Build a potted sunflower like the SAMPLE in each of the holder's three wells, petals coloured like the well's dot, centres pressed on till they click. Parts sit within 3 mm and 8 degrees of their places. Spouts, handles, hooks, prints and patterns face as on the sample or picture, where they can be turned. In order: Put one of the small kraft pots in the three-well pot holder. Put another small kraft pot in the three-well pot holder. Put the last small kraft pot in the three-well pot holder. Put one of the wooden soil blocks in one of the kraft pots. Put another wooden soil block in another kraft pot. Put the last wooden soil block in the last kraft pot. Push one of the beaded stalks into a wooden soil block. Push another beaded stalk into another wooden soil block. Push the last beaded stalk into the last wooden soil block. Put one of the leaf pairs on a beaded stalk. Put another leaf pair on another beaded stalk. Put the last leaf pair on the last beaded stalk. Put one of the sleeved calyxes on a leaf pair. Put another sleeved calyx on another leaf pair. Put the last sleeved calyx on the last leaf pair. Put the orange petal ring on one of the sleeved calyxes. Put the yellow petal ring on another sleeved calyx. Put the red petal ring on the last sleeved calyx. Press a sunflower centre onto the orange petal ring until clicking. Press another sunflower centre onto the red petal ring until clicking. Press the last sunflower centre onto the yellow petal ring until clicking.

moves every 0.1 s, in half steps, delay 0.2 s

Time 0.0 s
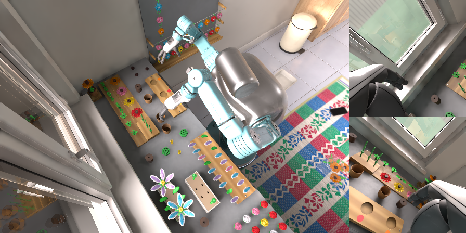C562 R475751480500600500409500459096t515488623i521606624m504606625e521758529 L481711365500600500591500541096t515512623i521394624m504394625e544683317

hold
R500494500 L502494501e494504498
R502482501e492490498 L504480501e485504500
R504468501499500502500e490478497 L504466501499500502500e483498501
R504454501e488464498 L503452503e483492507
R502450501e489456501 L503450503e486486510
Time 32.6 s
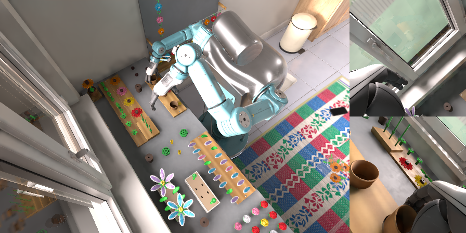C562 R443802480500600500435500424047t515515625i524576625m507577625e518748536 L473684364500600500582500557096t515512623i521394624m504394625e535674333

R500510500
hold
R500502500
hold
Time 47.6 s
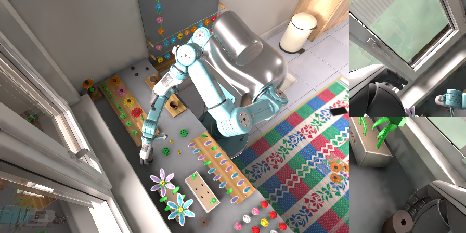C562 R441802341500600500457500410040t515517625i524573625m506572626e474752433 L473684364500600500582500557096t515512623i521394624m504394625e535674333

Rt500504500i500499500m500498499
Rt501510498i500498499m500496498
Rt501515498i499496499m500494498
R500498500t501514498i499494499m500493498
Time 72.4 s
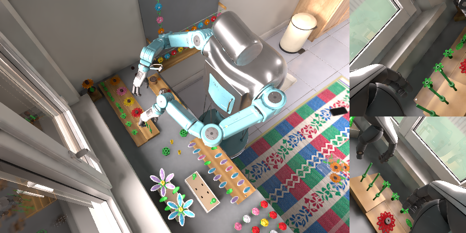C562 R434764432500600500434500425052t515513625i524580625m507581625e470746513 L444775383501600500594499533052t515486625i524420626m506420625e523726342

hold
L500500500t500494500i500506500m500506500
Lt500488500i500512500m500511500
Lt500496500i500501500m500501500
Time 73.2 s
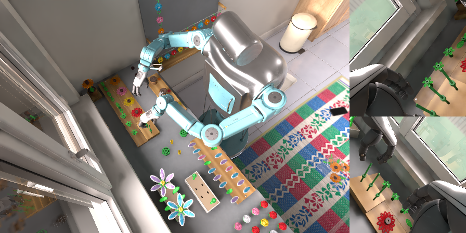C562 R434764432500600500434500425052t515513625i524580625m507581625e470746513 L444776383500600500594500533036t515478624i524427625m506427625e523726342

Lt500498500i500502500m500502500
Lm500502500
Li500502500
L496508498t500497500i500502500m500501500
L492524499t500499500i500501500m500501500
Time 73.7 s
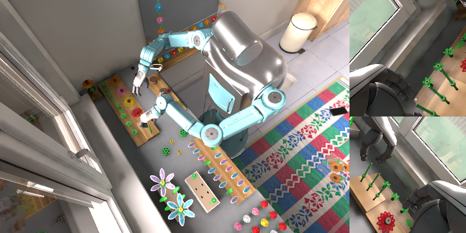C562 R434764432500600500434500425052t515513625i524580625m507581625e470746513 L444776383500600500594500533030t515475625i524431626m506430625e523726342

L490542498
L494556499499500502500t500501500
L498562499
L500562500
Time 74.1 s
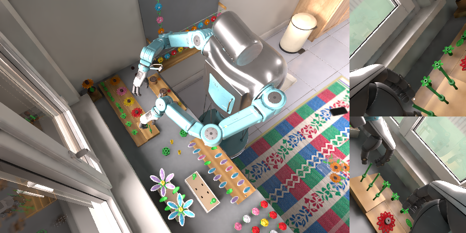C562 R434764432500600500434500425052t515513625i524580625m507581625e470746513 L443782382500600500594500533027t515474625i524432626m506431625e523730344

L500556500e504520510
L500544500
L500526500
L500512500
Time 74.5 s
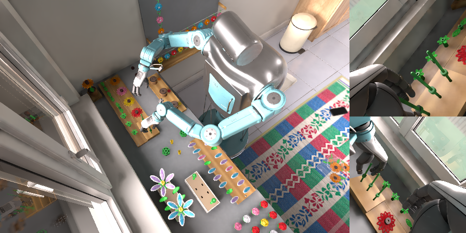C562 R434764432500600500434500425052t515513625i524580625m507581625e470746513 L443794382500600500594500533028t515475625i524432626m506431625e524735346

L500504500
hold
hold
Lt500494500i500506500m500505500
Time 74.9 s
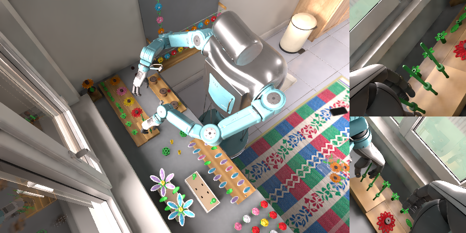C562 R434764432500600500434500425052t515513625i524580625m507581625e470746513 L443797382500600500594501533028t515475625i524432626m506431625e524736347

hold
Lt500494500i500506500m500505500
Lt500495500i500506500m500505500
Lt500495500i500506500m500505500
Lt500495500m500505500
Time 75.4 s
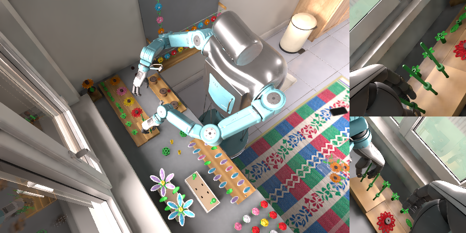C562 R434764432500600500434500425052t515513625i524580625m507581625e470746513 L443797382500600500594501533016t515468625i524439626m506437625e524736346

Lt500498500m500502500
Lt500496498i499503499m500501499
Lt500492497i499504498m500503498
hold
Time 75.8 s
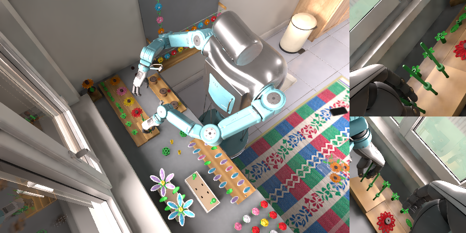C562 R434764432500600500434500425052t515513625i524580625m507581625e470746513 L443797382500600500594501533008t515465625i524443626m506441626e524736346

L500492500i499504499
L500478500t501493498
L500464500
L500456500
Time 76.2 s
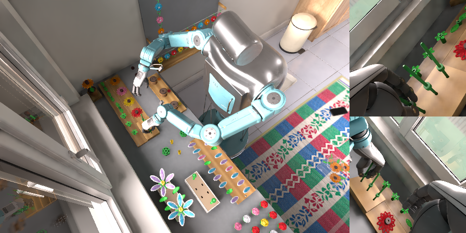C562 R434764432500600500434500425052t515513625i524580625m507581625e470746513 L443796382499600500594501533006t515464624i524444625m507441625e524735346

L500442500500504500500
L500422500500510500500
L503406503500518500500e497448472
L507398509501526498500
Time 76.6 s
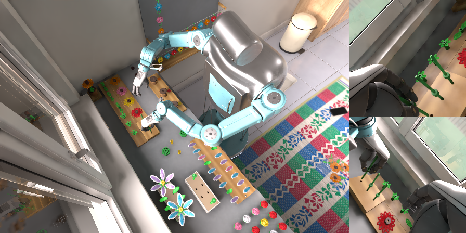C562 R434764432500600500434500425052t515513625i524580625m507581625e470746513 L443785382499600500595501531006t515464624i524444626m507441625e523730343

L521406528501532498500
L539426551500536500500
L554456573500538500500
L562486583500538500500e500494500
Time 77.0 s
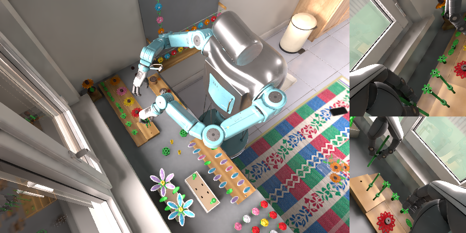C562 R434764432500600500434500425052t515513625i524580625m507581625e470746513 L446765386500600500599500511006t515464624i524444626m507441625e523720338

L565508586500538500500e498504506
L565520586500538500500e495502511
L565528586501536498500e493506517
L564532586501532498500e490514524
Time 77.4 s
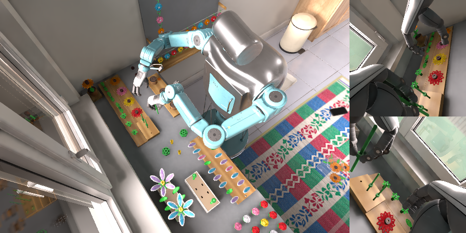C562 R434764432500600500434500425052t515513625i524580625m507581625e470746513 L459762404499600500599501483006t515464624i524444626m507441625e523720338

L562544583501528498500e489526530
L557552576500524500500
L544554560500516500500
L527548538e508552523
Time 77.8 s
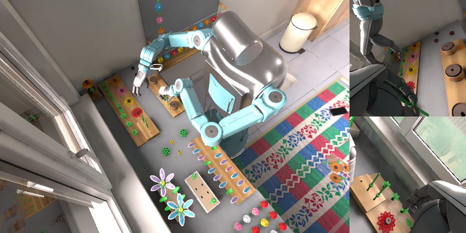C562 R434764432500600500434500425052t515513625i524580625m507581625e470746513 L472770422499600500592500461006t515464624i524444626m507441625e521725344

L513536516e513554514
L505522504e512540507
L500510500e507520503
Le503508499
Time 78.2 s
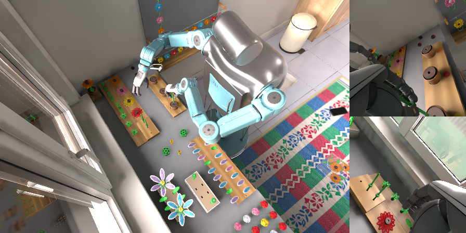C562 R434764432500600500434500425052t515513625i524580625m507581625e470746513 L478779429499600500590500457006t515464624i524444626m507441625e523734348

hold
hold
hold
L505504498505500504500
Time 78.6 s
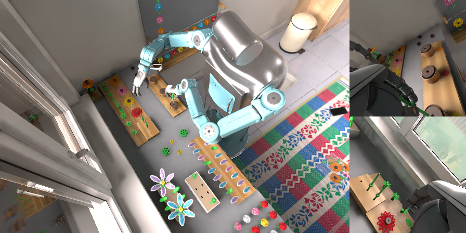C562 R434764432500600500434500425052t515513625i524580625m507581625e470746513 L478780429499600500590501457006t515464624i524444626m507441625e523736349

L510510498509502508500
L510516498
L504516500503500503500e514528497
L502516501e514530504
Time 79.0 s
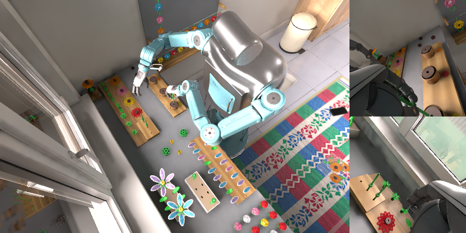C562 R434764432500600500434500425052t515513625i524580625m507581625e470746513 L479781429496600504590506456006t515464624i524444626m507441625e525738346

L500514500e514526504
L498510499
L500510500
L500508500
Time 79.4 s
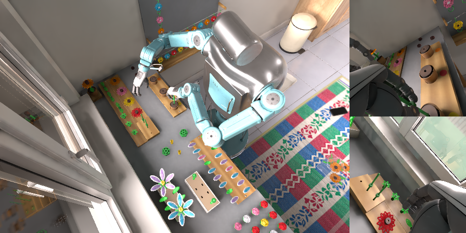C562 R434764432500600500434500425052t515513625i524580625m507581625e470746513 L479784429495600505590506456006t515464624i524444626m507441625e528743347

hold
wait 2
L500502500
Lt502493498m499503499
hold
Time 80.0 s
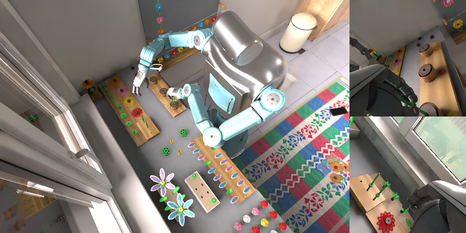C562 R434764432500600500434500425052t515513625i524580625m507581625e470746513 L479786429495600504590506456006t515464624i524444626m507441625e528744347

hold
Lt501497499i500502499m500502499
Lt499500500i500501500m501500500
Lt500501500i500499500m501499500
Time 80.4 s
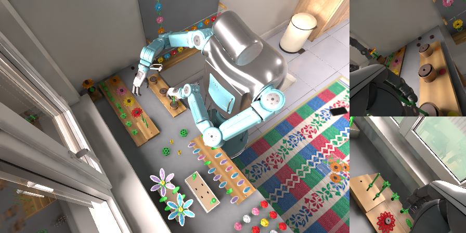C562 R434764432500600500434500425052t515513625i524580625m507581625e470746513 L479786429495600504590506456006t515464624i524444626m506441625e528744347

L500502500t500502500i500498500m500498500
Lt500502500i500497500m500497500
hold
Li500497500m500499500
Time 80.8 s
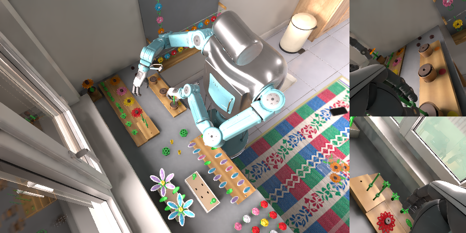C562 R434764432500600500434500425052t515513625i524580625m507581625e470746513 L479786429495600504590506456011t515466624i524442626m506439625e528744347

Li500497500m500501500
L500498500t500501500
L500492500i500499500
L498486499497500497500
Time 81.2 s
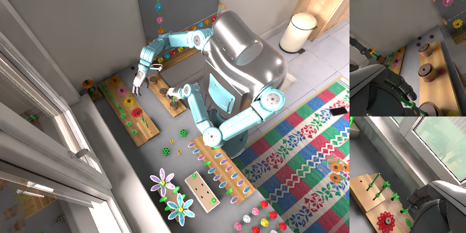C562 R434764432500600500434500425052t515513625i524580625m507581625e470746513 L479786429495600504590506456013t515467624i524439626m506439625e528744347

L496482500492500492500
L496484500493500491500
L499492502
hold
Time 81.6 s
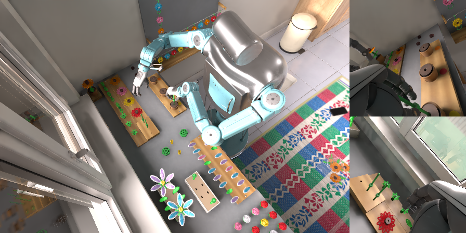C562 R434764432500600500434500425052t515513625i524580625m507581625e470746513 L479783429499600501590501456014t515468624i524439626m506439625e526741348

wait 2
Lt500496500i500506500m500504501
hold
Lt500496500m500504500
Lt500497499i499502499
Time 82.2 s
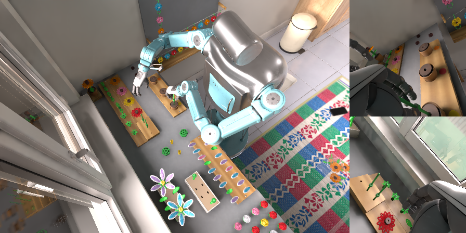C562 R434764432500600500434500425052t515513625i524580625m507581625e470746513 L479783429500600501590500456010t515466624i524441626m506441625e526741349

Lt501494498i499504498m500503498
Lt500501500i500500499m500501500
Lt500498500i500501500m500502500
Lt500495499i500502500m500503499
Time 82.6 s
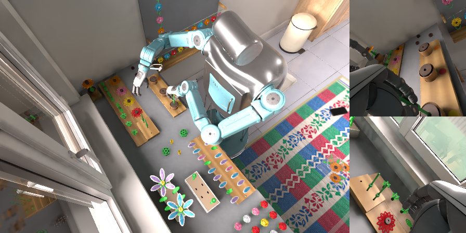C562 R434764432500600500434500425052t515513625i524580625m507581625e470746513 L479783429500600501590500456000t516461623i523446624m506445624e526741349

Lt501492497i499504499m500504498
Lt501494498
Lt500497499
Li500502500m500501500
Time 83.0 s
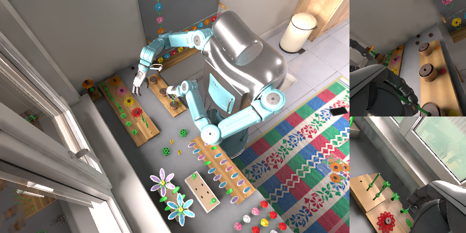C562 R434764432500600500434500425052t515513625i524580625m507581625e470746513 L479783429500600501590500456000t516458622i523447624m506447624e526741349

Lt500498500
L500504500t500499500
L500512500i500501500
L500520500t500501500m500500501
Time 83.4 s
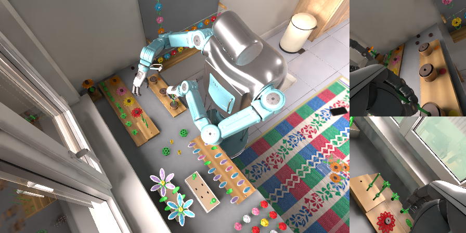C562 R434764432500600500434500425052t515513625i524580625m507581625e470746513 L479783429500600501590500456000t516459623i523448625m506447624e526741349

L501528498498500499500
L502534496t500501500i500499500
L502536496t500501501m500498501
L502534496e514528504
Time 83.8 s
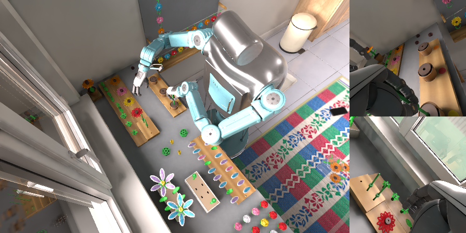C562 R434764432500600500434500425052t515513625i524580625m507581625e470746513 L479786429499600501590501456000t516460623i523449625m506448624e526743349

L502532496i500496501m500497501e517532505
L502526496e516526504
Lm500497501
L501512498t500501500i501496501m500496501
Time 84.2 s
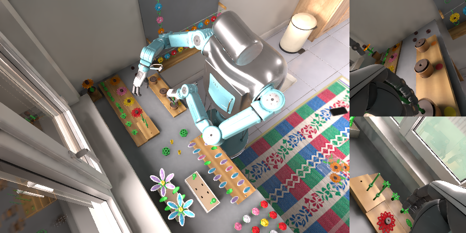C562 R434764432500600500434500425052t515513625i524580625m507581625e470746513 L479791429500600501590501456000t515461624i523448624m506447624e529748350

Li501495501
Lm501496501
Lt500501500i501494502
L501512498
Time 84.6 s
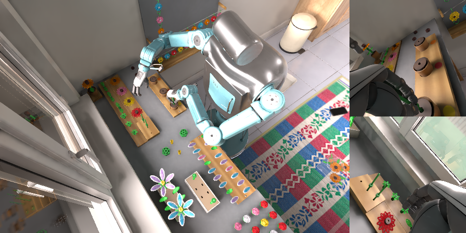C562 R434764432500600500434500425052t515513625i524580625m507581625e470746513 L479791429500600500590501456000t515462624i523447624m506445624e529748350

L501516498
L500522496i502494502m500498502
L502522496i501499500
L502520496i500502499m500496503
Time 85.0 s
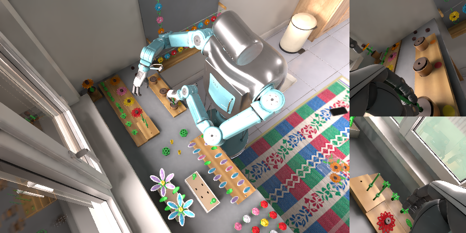C562 R434764432500600500434500425052t515513625i524580625m507581625e470746513 L479792429499600500590501456004t515462624i524442626m507445624e530749350

Li499503499m500495503
L502514496i499502500
Lm501494504
Lm501493504
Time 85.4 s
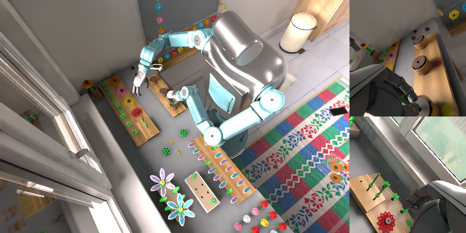C562 R434764432500600500434500425052t515513625i524580625m507581625e470746513 L479794428499600500590501456002t515462624i524444625m506447623e530749350

Rt500505500i500494500m500494500 L502510496t500507501i500494500m500485505
Rt500511500i500489500m500489500 L500504500t500514500i500488500m500477504
Rt500503500i499499500m500499500 L499500502m500475504
Rt501507499i499497500m500497499 Lt500507500m500479502
Rt500503500i500496500m500495500 Lt500501500m500499499
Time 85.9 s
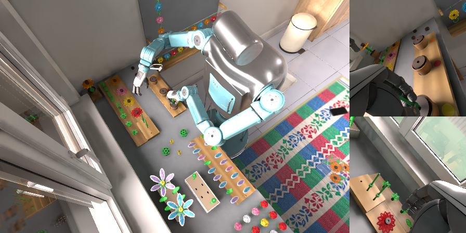C562 R434764432500600500434500425038t515520625i524572625m507573625e470746513 L479793428500600500590500456022t515471625i524436625m506433626e530749350

Rt500504500i500495500m500495500 L500498500m500509498
Rt500499500i500499500m500499500 L500490500
Rt500506499i500497499m500498499 L500476500m500506499
Rt500502500i500499500m500498500 L500460500
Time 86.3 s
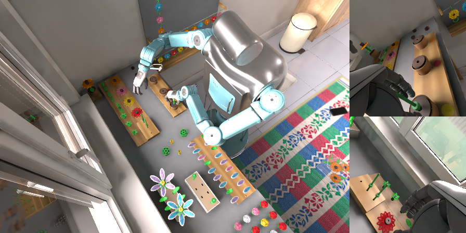C562 R434764432500600500434500425031t515524625i524569625m507570625e470746513 L479793429500600500590500456030t515475624i524432626m506428626e530749350

Rt500504499i500498500m500498500 L500444500
Rt500508498i500496499m500496499 L500432500
Rt500499500i500501500m500500501 L500430500e478458495
Ri500502501m500501501 L489432491e472432484
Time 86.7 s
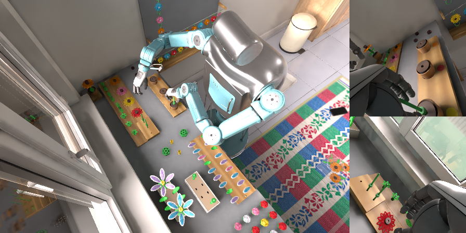C562 R434764432500600500434500425025t515527624i524568625m507568625e470746513 L479784429500600500590500456028t515475624i524432626m506431625e527744350

Ri500502501 L468434473500498500500e471406472
L456436451500494500500e480398459
L458438430500490500500e501432452
R499500487 L473446415500488500500
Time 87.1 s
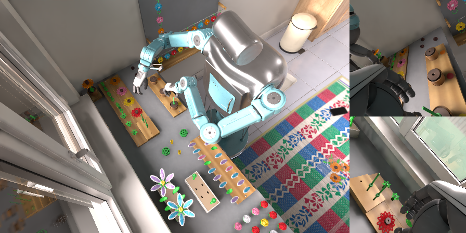C562 R434764432500600500434500425027t515526624i524568626m507568626e470746513 L474769425500600500590500457028t515475624i524432626m506432625e522727344

R499502462 L491460403501486498500
R495506435 L508476395500484500500
R493508408 L519488393500482500500
R493516393 L528496394500480500500
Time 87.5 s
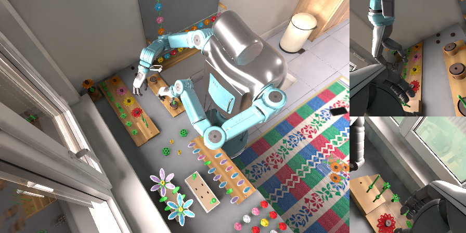C562 R434764427500600500434500425027t515526624i524568626m507568626e467748505 L470759406500600500594500466028t515475624i524432626m506432625e528722331

R493530395 L534498395500478500500
R496544418 L536502396499478497500e568496433
R498550454499498502500 L535502397499478497500e572494439
R499542482 L535502397500476500500e575496445
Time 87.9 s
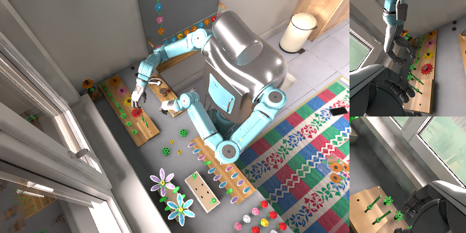C562 R432769405500600500434501425027t515526624i524568626m507568626e463754485 L476758383499600501598501481028t515475624i524432626m506432625e542722316

R500522496 L537500398500476500500
L535502397498478499500
L535502397498478499500
L536502396500478500500
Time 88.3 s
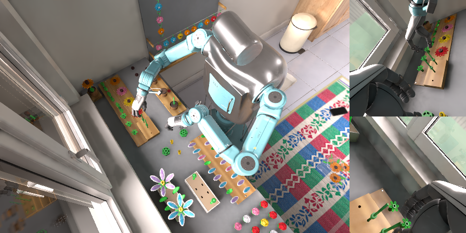C562 R432776401500600500435500424027t515526624i524568626m507568626e464757484 L484758361500600501600500498028t515475624i524432626m506432625e559722305

L536502396501478498500
L536502396501478498500e582486481
L535502397498478499500e578482485
L536502396498480499500
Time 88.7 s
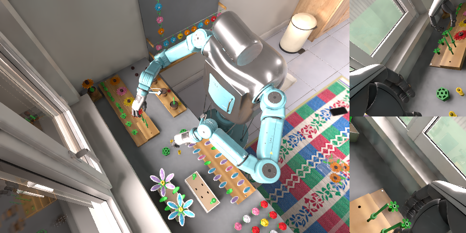C562 R432776401500600500435500424027t515526624i524568626m507568626e464756485 L492758339500600501599500514028t515475624i524432626m506432625e577720299

L538504396500482500500
L541504398500484500500
L550506404500486500500
L563512423498490499500
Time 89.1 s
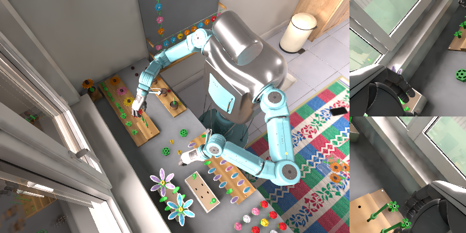C562 R432776401500600500435500424027t515526624i524568626m507568626e464756485 L499759317500600501596500528028t515475624i524432626m506432625e593718298

L581518447498494499500
L581520478
L566518504500498500500
L539514515
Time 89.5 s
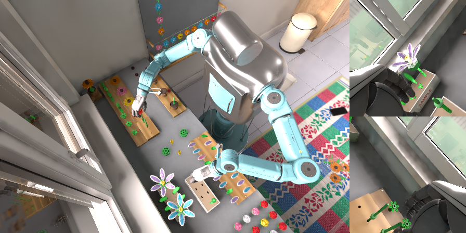C562 R432776401500600500435500424027t515526624i524568626m507568626e464756485 L514762302500600500594500534028t515475624i524432626m506432625e612715301

L516506509
hold
hold
R494516498
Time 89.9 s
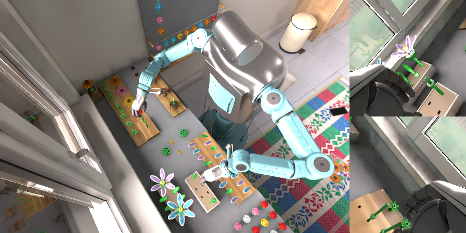C562 R432776401500600500435500424027t515526624i524568626m507568626e464756485 L521764304500600500594500535028t515475624i524432626m506432625e617713302

R491534496
R492552499
R496560498
R500564500
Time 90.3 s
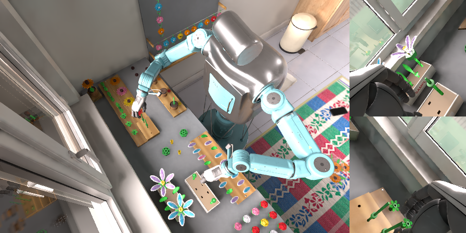C562 R430780401500600500435500424027t515526624i524568626m507568626e466758485 L521764304500600500594500535028t515475624i524432626m506432625e617713302

R500560500
R500550500
R500536500
R500518500
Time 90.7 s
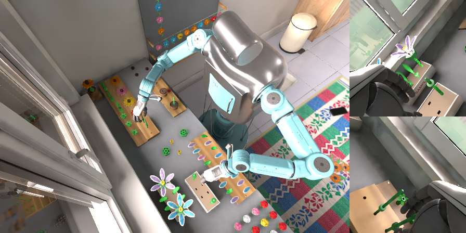C562 R430793401500600500435500424027t515526624i524568626m507568626e470762486 L521764304500600500594500535028t515475624i524432626m506432625e617713302

hold
hold
hold
Rt500504501i500494500m500494500
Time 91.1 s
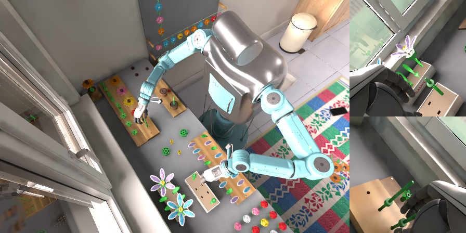C562 R430797400500600500435500424027t515526624i524568626m507568626e471762486 L521764304500600500594500535028t515475624i524432626m506432625e617713302

hold
Rt500505500i500494500m500494500
Rt500506500i500494500m500494500
Rt500506500i500494500m500494500
Rt500505500
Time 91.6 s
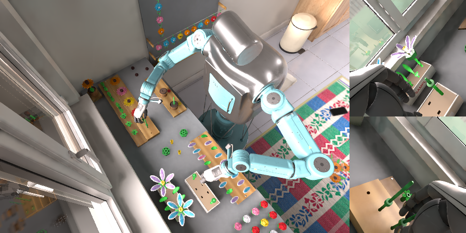C562 R430797401500600500435500424015t515531625i524561626m507561626e471762486 L521764304500600500594500535028t515475624i524432626m506432625e617713302

Rt500502499i500497499m500498499
Rt500506498i499497499m500497498
Rt500509497i499496498m499496498
hold
